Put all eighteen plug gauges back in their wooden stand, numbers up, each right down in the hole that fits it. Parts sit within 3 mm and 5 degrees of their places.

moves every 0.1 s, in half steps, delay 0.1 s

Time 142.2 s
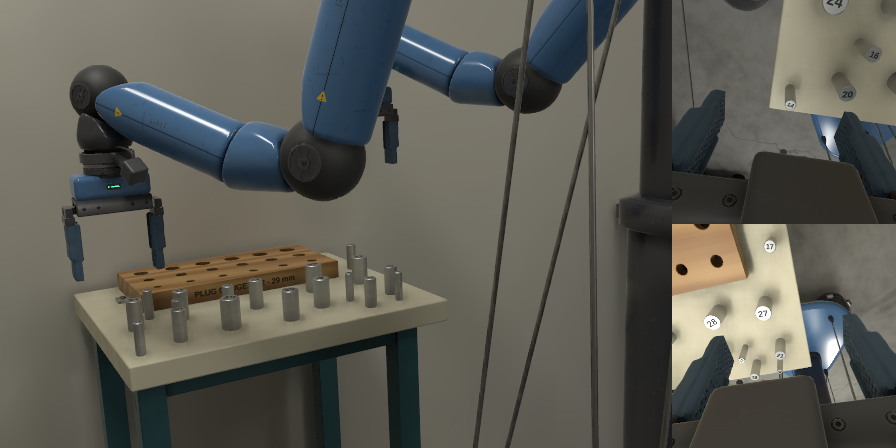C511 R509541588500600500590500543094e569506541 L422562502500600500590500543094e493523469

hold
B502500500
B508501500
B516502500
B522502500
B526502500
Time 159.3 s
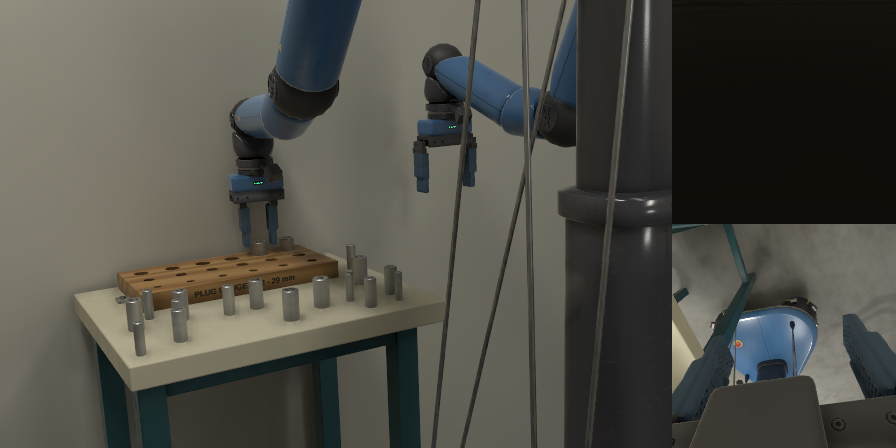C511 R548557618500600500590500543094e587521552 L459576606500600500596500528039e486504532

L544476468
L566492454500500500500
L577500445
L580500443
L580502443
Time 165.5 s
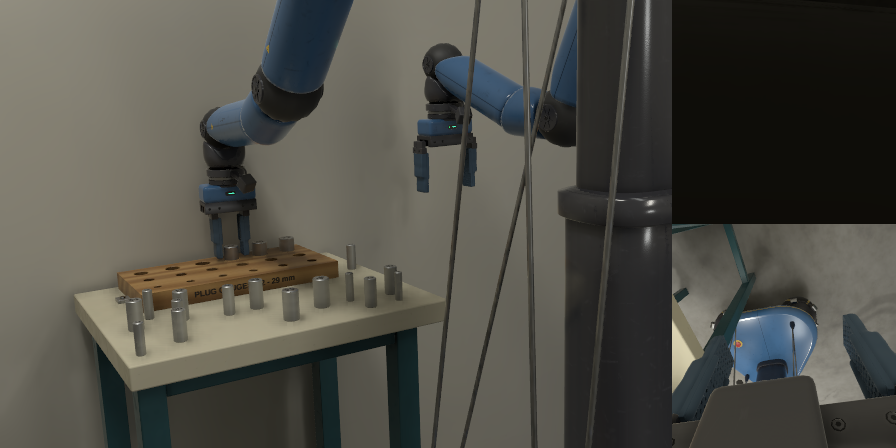C511 R549557618500600500590500543094e587521552 L447580600500600500594500535038e481504530

hold
hold
L502488499
L502474496
L507470489500498500500
L517472475500496500500
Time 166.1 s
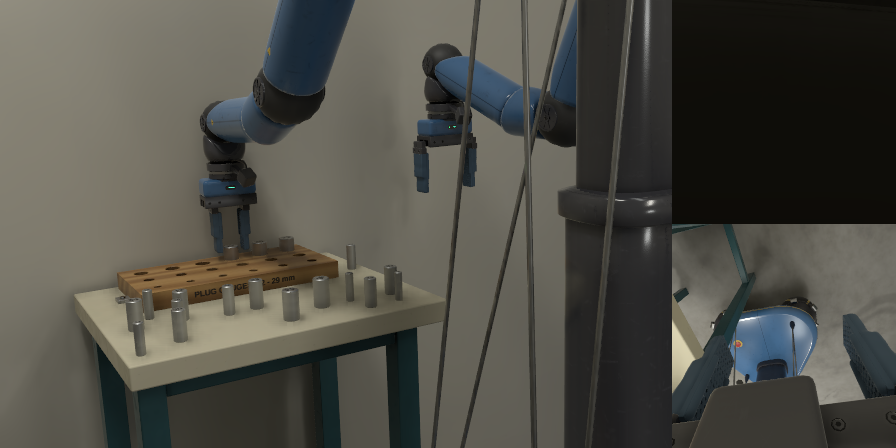C511 R548557618500600500590500543094e587521552 L447577599500600500593500536038e481505529

L534484453500494500500
L549496432500492500500
L558500419500490500500
L560500415499490498500
L562500414499490498500
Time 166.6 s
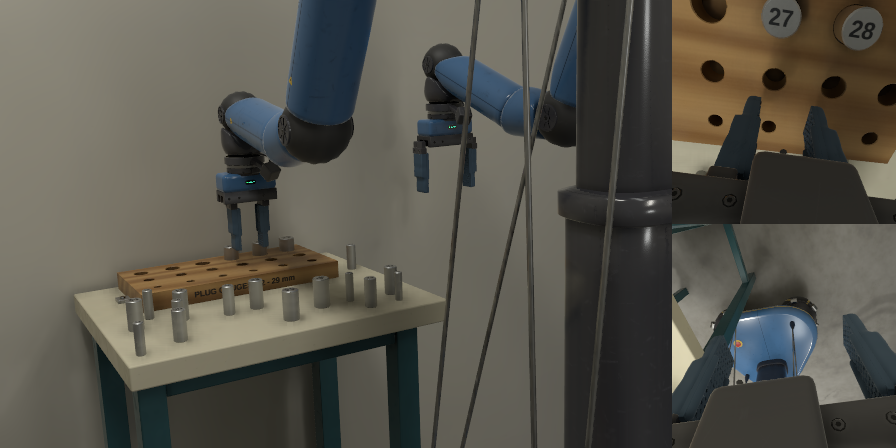C511 R548557618500600500590500543094e587521552 L459574583500600501591500542038e490518512

L565502415500488500500
L564502413500488500500
L562502414499490498500
L562502414499490498500
L561500417499490498500
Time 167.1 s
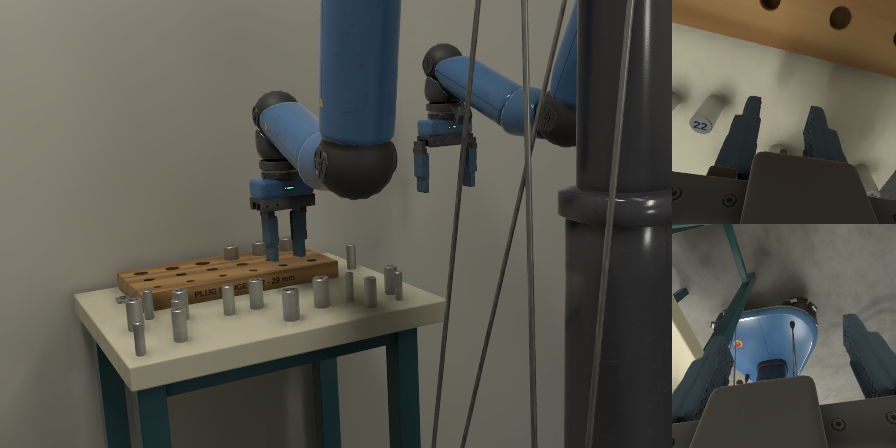C511 R549557618500600500590500543094e587521552 L476574560500600501586500551038e502527487

L556500423497490499500
L548500433497492499500
L532502454500494500500
L517502478
L506500491
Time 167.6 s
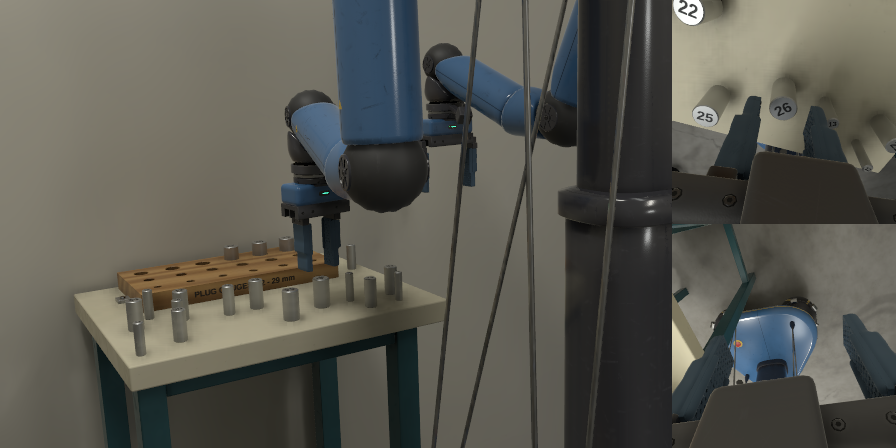C511 R549557618500600500590500543094e587521552 L488574542499600500582500557038e509527467

L502500499499500498500
hold
hold
L500518500
L500534500
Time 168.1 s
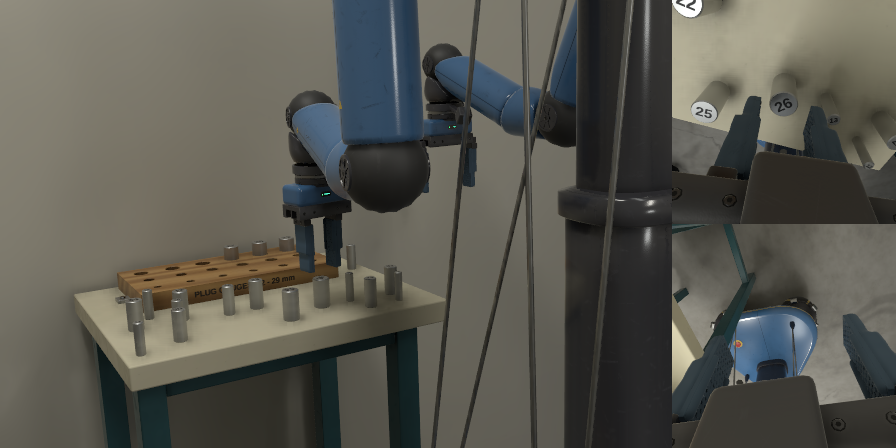C511 R548557618500600500590500543094e587521552 L488575542500600500582500557038e510527466

L500534500
L500526500500500500462
L500516500
L501508502
hold
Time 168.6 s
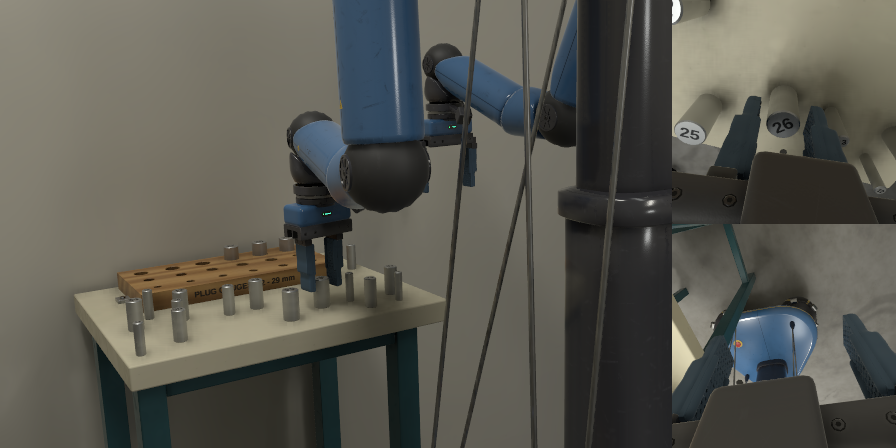C511 R548557618500600500590500543094e587521552 L488582542500600500582500557032e510527465

hold
hold
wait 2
L502482499
L500462500
L497446502
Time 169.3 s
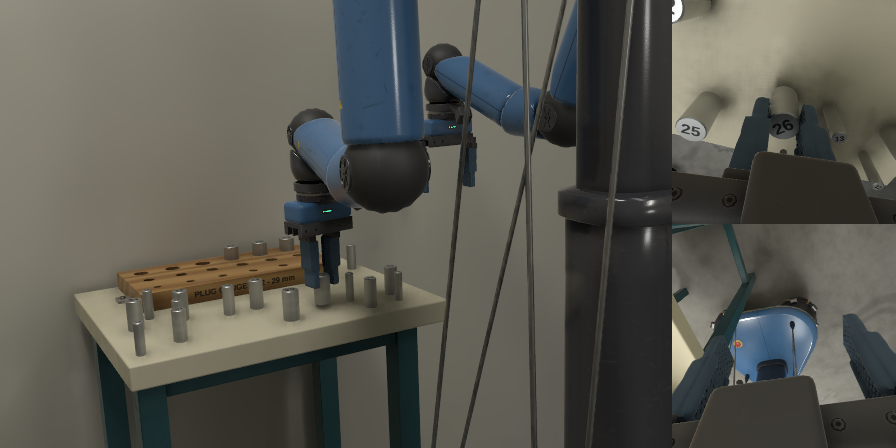C511 R548557618500600500590500543094e587521552 L489580542500600500582500557025e510527465

L489438509500504500500
L474454526500512500500
L455476542500518500500
L439490557500524500500
L430496565500528500500
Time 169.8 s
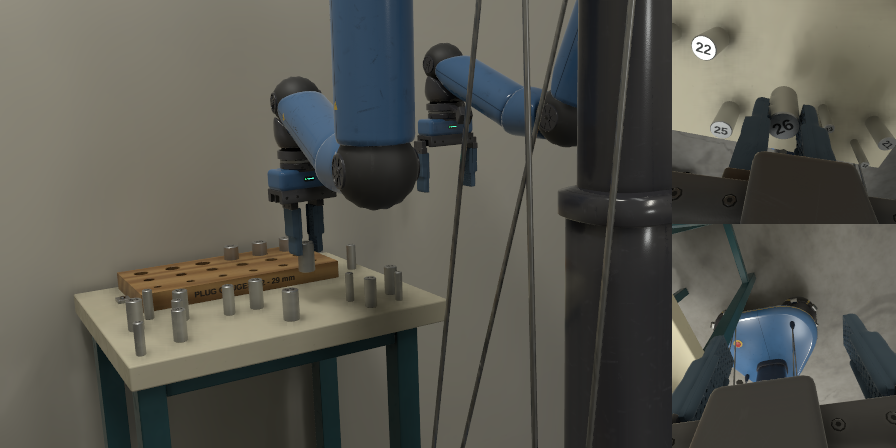C511 R549557618500600500590500543094e587521552 L481569549501600500587499548025e508528474

L427498569501530502500
L427498569501530502500
L428498566501530502500
L428498566501530502500
L429498568501530502500
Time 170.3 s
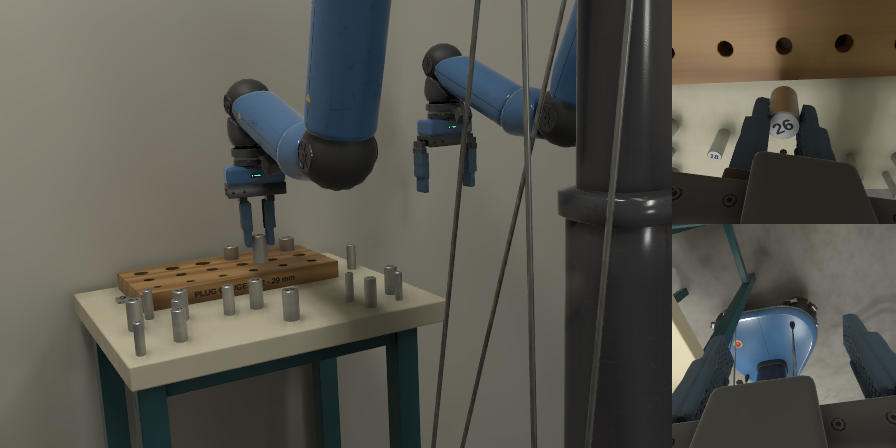C511 R548557618500600500590500543094e587521552 L461569568501600500598499522025e497525495

L429498568501530502500
L427498569501530502500
L429500568501530502500
L435506562501528502500
L443510552501524502500
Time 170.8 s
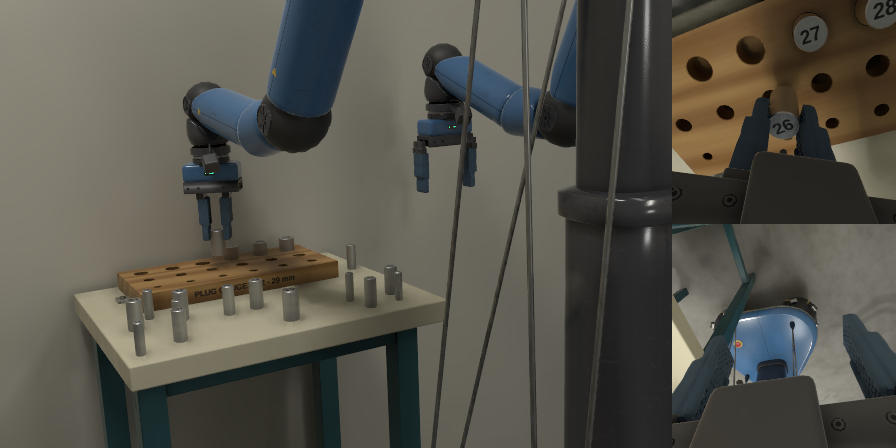C511 R548557618500600500590500543094e587521552 L441569587500600500600500493025e483514516

L463510535501516502500
L483508518500508500500
hold
hold
L502498499
